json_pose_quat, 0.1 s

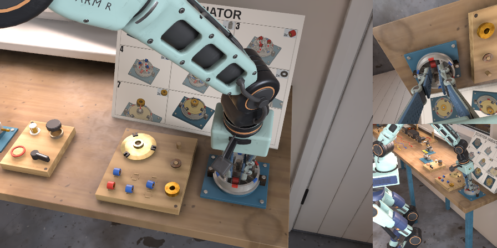R 524 -215 825, 21 8 -98, -35 94 0, 17. Camera 86 -389 1415, 59 40 -71, 55 -84 -1
{"arm": {"position": [0.524, -0.215, 0.825], "rotation": [0.110, -0.178, 0.978, 0.019], "gripper": 0.017}}

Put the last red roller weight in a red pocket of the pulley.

{"arm": {"position": [0.519, -0.214, 0.839], "rotation": [0.110, -0.179, 0.978, 0.020], "gripper": 0.021}}
